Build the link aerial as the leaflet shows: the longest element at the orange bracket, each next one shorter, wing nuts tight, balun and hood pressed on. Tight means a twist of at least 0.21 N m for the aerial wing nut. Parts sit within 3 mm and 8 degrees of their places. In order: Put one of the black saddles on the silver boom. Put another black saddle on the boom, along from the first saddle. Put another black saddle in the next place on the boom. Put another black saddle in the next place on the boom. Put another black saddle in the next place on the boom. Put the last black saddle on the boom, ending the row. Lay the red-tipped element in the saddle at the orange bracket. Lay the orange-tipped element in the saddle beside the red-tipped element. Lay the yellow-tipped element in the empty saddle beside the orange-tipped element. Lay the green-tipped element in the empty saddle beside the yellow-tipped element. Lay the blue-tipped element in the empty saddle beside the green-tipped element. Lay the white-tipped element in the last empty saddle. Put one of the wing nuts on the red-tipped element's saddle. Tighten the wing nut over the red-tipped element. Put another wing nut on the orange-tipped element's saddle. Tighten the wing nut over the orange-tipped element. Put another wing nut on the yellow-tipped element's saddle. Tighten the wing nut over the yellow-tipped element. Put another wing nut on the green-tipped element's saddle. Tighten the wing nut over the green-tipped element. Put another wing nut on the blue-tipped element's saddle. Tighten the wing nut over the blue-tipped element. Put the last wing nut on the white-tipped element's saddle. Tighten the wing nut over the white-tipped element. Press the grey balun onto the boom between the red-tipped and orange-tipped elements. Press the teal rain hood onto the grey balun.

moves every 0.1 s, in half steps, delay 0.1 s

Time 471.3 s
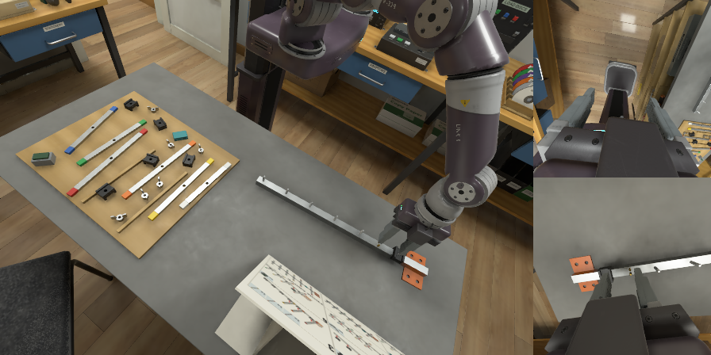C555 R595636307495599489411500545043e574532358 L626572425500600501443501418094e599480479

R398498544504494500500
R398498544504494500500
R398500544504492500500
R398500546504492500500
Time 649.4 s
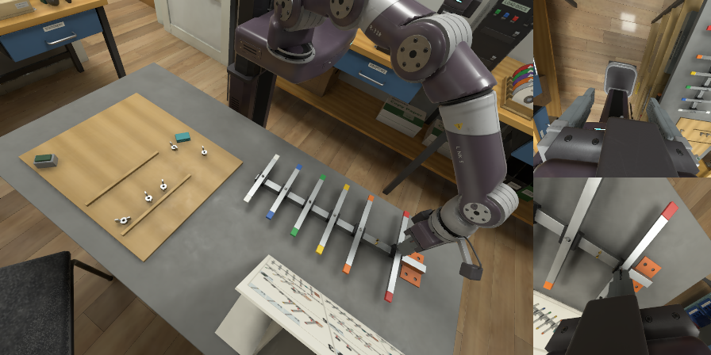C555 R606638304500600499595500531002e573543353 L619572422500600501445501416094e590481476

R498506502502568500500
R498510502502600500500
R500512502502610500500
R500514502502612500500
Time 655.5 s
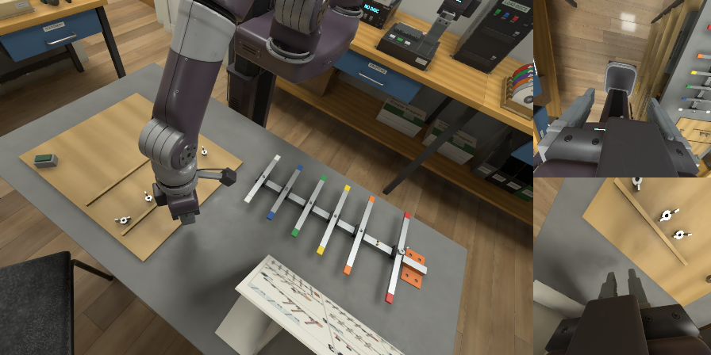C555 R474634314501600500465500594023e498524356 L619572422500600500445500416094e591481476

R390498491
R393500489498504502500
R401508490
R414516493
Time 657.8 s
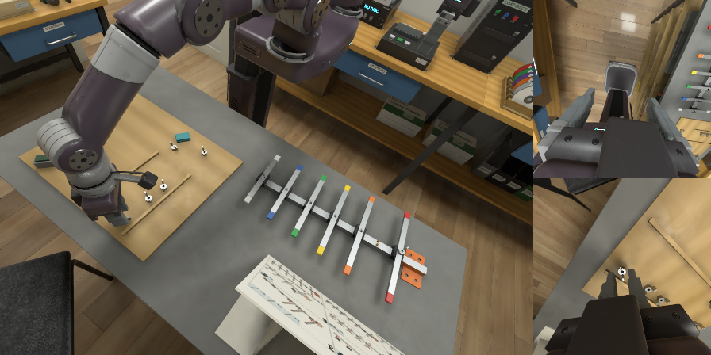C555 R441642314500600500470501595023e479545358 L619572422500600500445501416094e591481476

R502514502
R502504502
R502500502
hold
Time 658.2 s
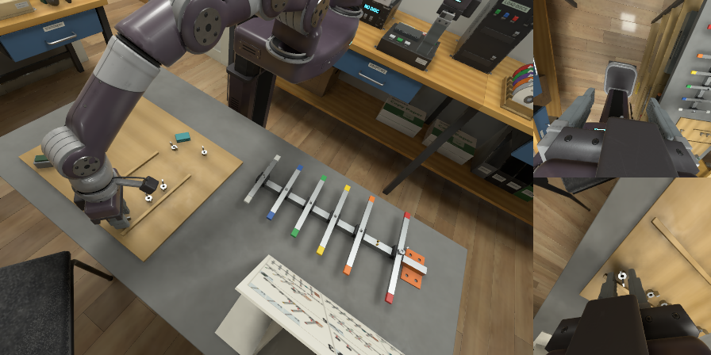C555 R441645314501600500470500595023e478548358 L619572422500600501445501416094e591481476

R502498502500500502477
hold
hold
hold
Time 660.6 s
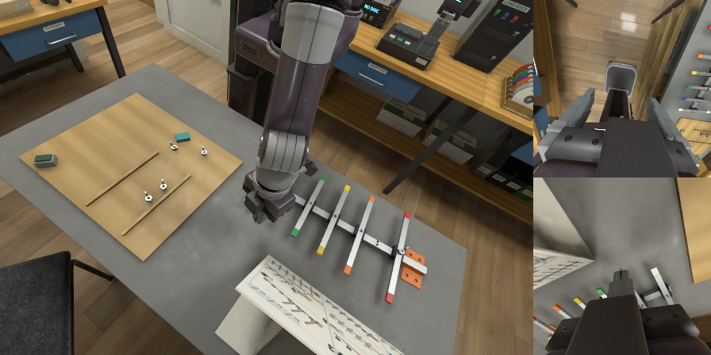C555 R520630315499600499432500573002e524516356 L619572422500600501445501416094e591481476

R606500505500482498500
R608498505502482498500
R608498505502482498500
R606498505500482498500
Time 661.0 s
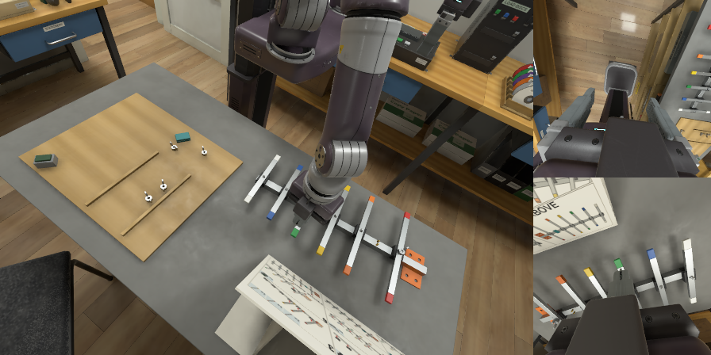C555 R543630315499600500423499563002e538516356 L619572422500600501445501416094e591481476

R606498507500482498500
R606498505500482496500
R600500504500484496500
R592504506498488498500
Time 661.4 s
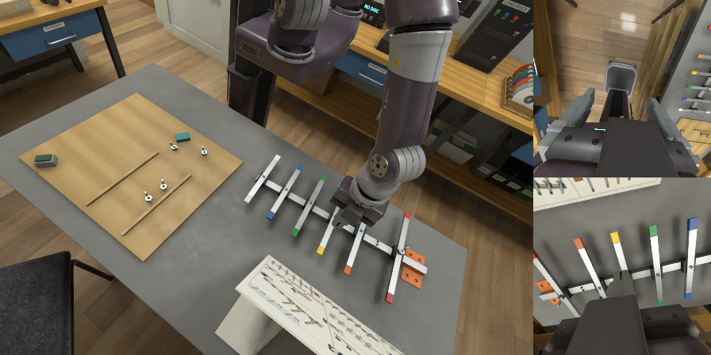C555 R566630315499600500415499553002e551519357 L619572422500600501445501416094e591481476

R572510506498492498500
R550514502500496498500
R528514502
R510508503
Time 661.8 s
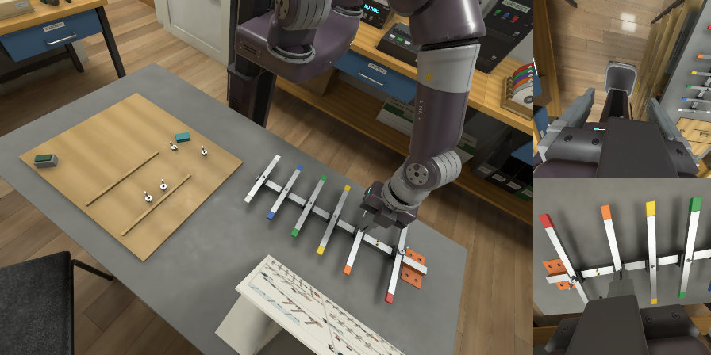C555 R581633315500600500412500547002e560523357 L619572422500600501445501416094e590481476

R502502502
hold
R500498504
hold
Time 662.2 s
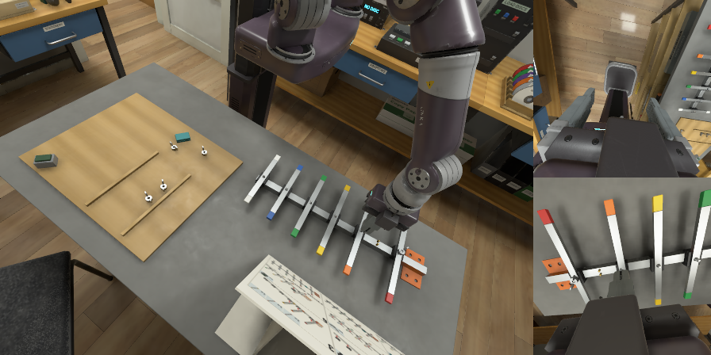C555 R583634315500600500412500547002e561525357 L619572422500600501445501416094e590481476

hold
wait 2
R498496504
hold
R498498504
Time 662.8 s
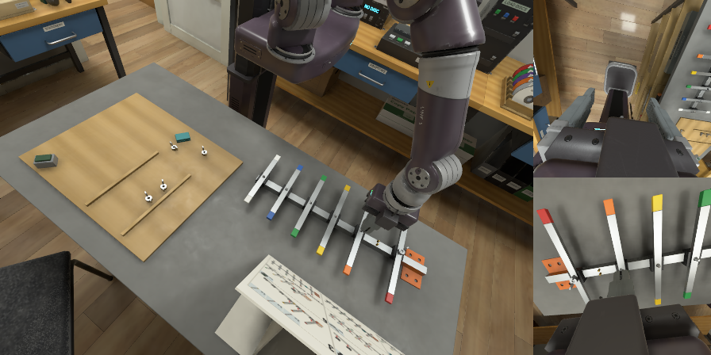C555 R582634316500600500412500547002e561524357 L619572422500600501445501416094e591481476

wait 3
R500500504
R501504508
R501508508
R500506504
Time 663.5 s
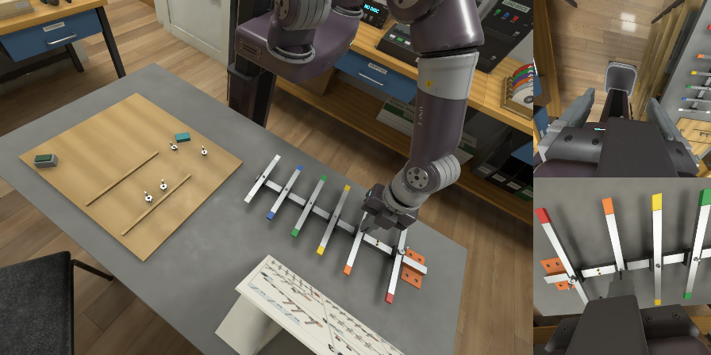C555 R582635316500600500412500547002e561525357 L619572422500600501445501416094e591481476

R500506502
R500506502
R500506502
R498508502
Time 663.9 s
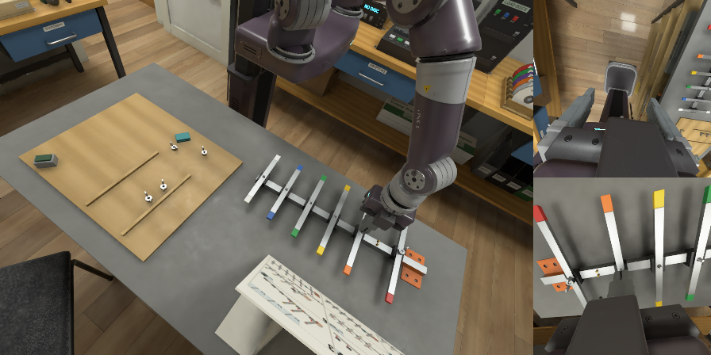C555 R583637316500600500412500547002e561526357 L619572422500600501445501416094e591481476

R498504502
hold
hold
R498502502500540500500
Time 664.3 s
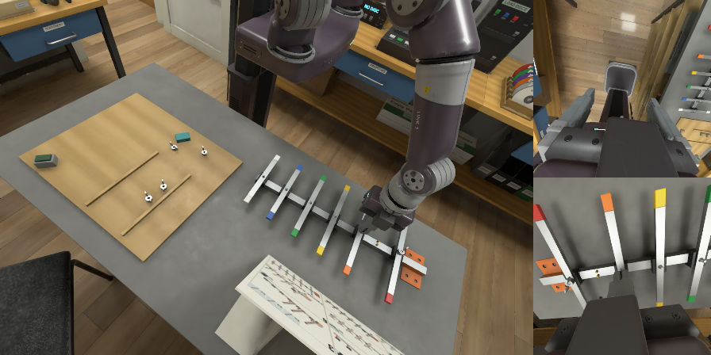C555 R583638316500600500412500547002e562527356 L619572422500600500445501416094e591481476

R498502502500582498500
R498502502502598498500
R498500502502600498500
R498500504502600498500
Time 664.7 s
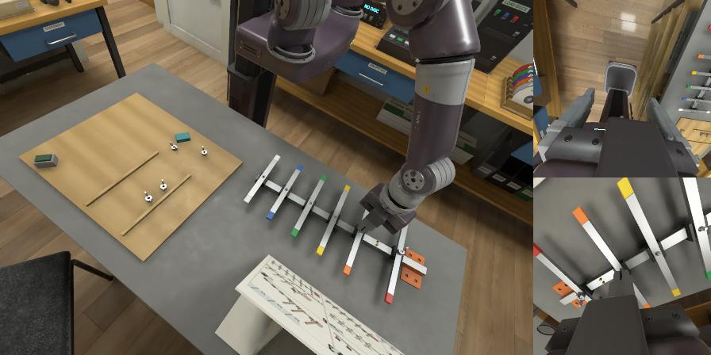C555 R583638316500600500443500582002e562527356 L619572422500600501445501416094e591481476

R498500504500600498500
R498500504500600498500
R498500504500602498500
R498498504500602498500
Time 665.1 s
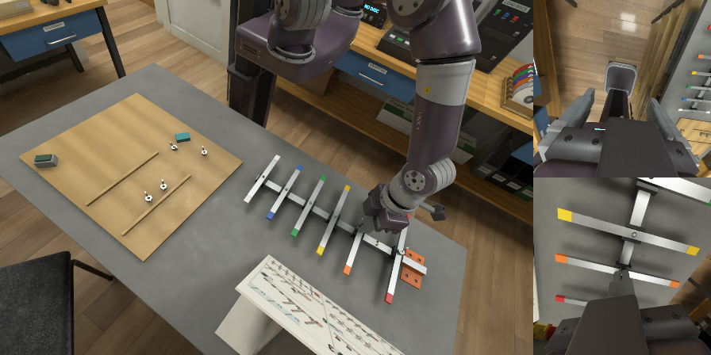C555 R583638316499600500514500599002e562526356 L619572422500600501445501416094e591481476

R498498504500594498536
R500498504500558498500
hold
hold
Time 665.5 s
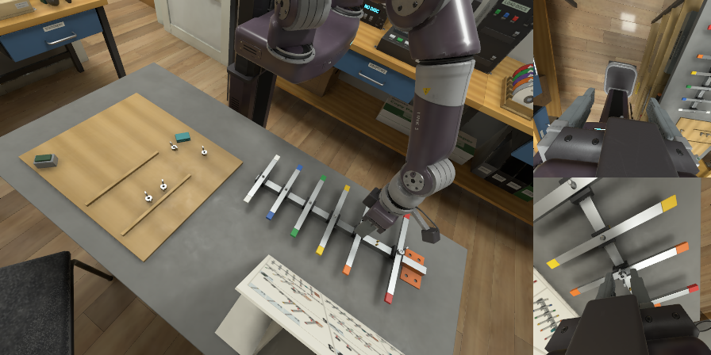C555 R582638316500600500570500571039e562526356 L619572422500600501445501416094e590481476

R500498502500492500500
R500498502500456500500
R498496502498414500500
R498496502498396500500
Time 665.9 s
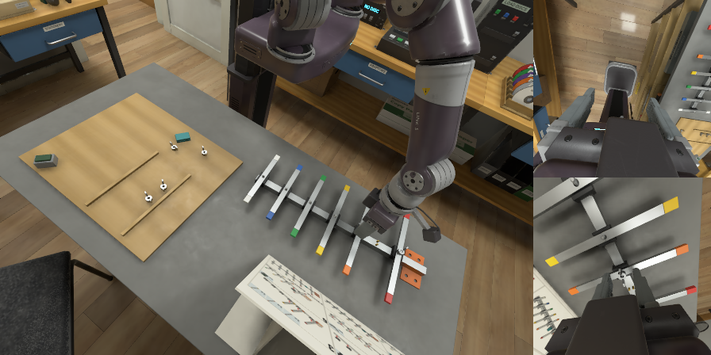C555 R583638316500600500560500580038e562527356 L619572422500600501445501416094e591481476

R500498502498392500500
R500498502500392500500
R500498504500392500500
R500498504498392500500
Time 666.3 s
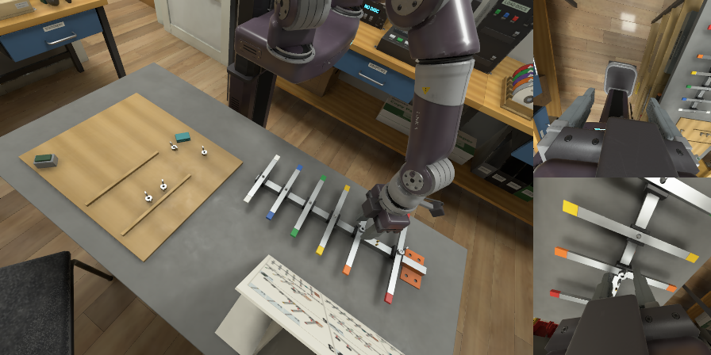C555 R583638316500600500484500599038e561526356 L619572422500600501445501416094e590481476

R500498502498392500500
R500496502500392502500
R500496502500394502500
R500498502498394500500
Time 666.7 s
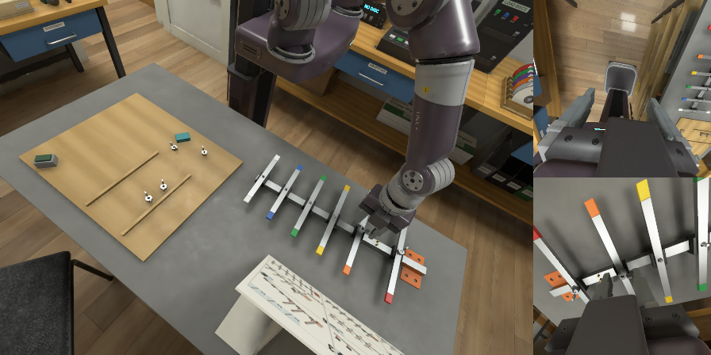C555 R583638316500600500417500556038e562526356 L619572422500600501445501416094e591481476

R498498502498392500500
R498498504500392500500
R500498504500394500500
R500498502498394500500
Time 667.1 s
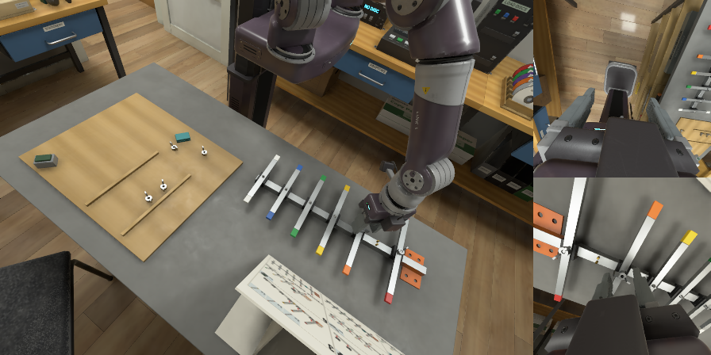C555 R582638316500600500401500487038e561526356 L619572422500600501445501416094e591481476

R500496502498392502500
R500496502498392502500
R500498502500392500500
R498498504500392500500
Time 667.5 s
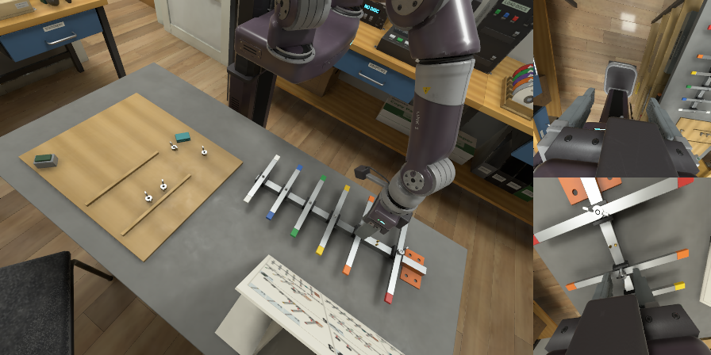C555 R583637316500600500450500414038e562526357 L619572422500600501445501416094e591481476

R498498504498394500500
R500498502498394500500
R500498502498392502500
R500496502498392502500
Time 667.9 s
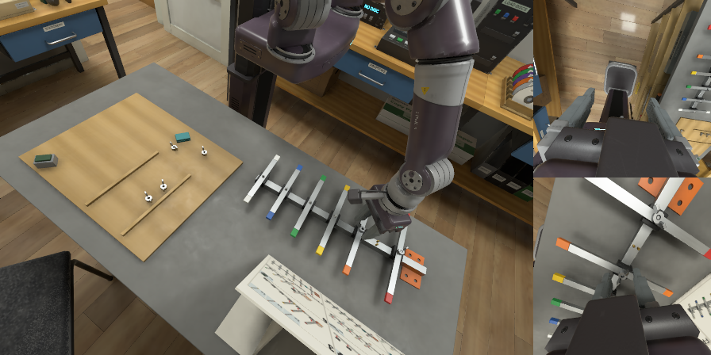C555 R582638316500600500529500404038e561526356 L619572422500600501445501416094e591481476

R500496502498394500500
R500498502500394500500
R500498504500392500500
R500498502498394500500
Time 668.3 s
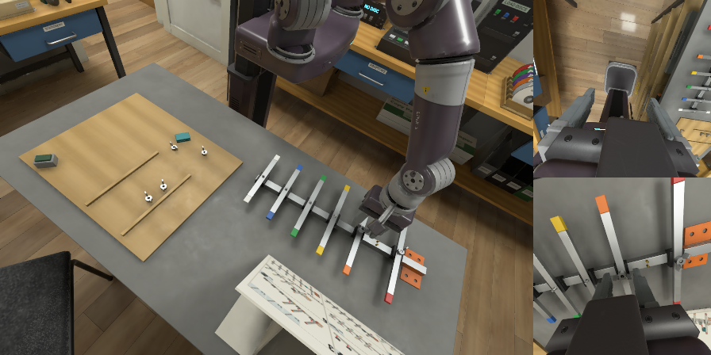C555 R583638316500600500590500456038e562527356 L619572422500600501445501416094e591481476

R500498502498400500500
R500496504500438500500
hold
R498498502
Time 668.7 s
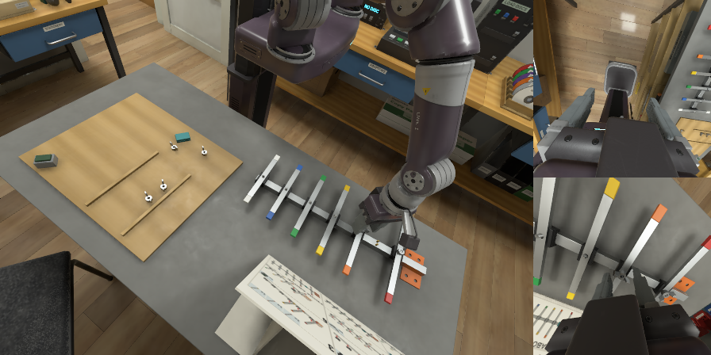C555 R583638316500600500598500521038e562527356 L619572422500600501445501416094e591481476

R498498502498500500462
hold
hold
hold
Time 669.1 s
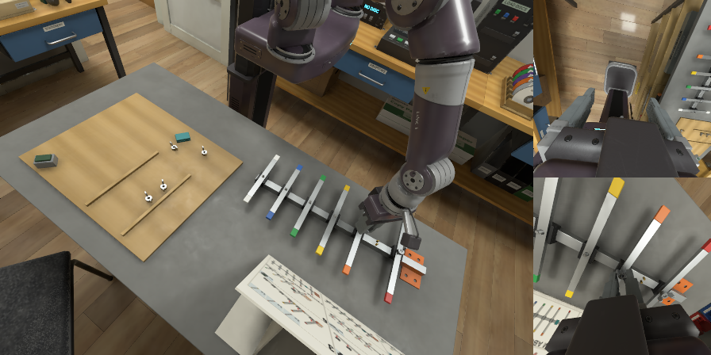C555 R582638316500600500597500523003e561526357 L619572422500600501445501416094e591481476

hold
hold
R500498502500546500500
R500498502500592498500
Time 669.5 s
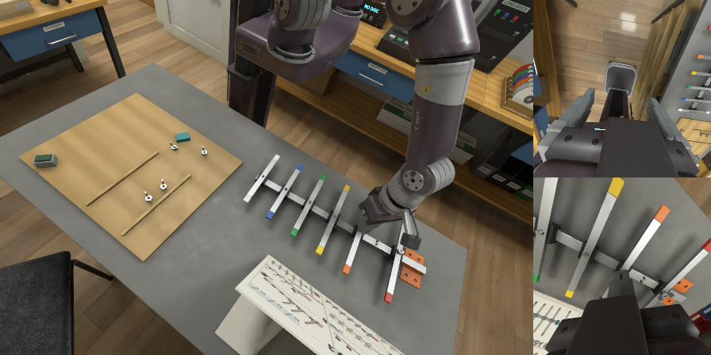C555 R582638316500600500598500518002e561526357 L619572422500600501445501416094e591481476

R500498502500608498500
R502498502502606500500
R502498502502606500500
R502498502502608498500
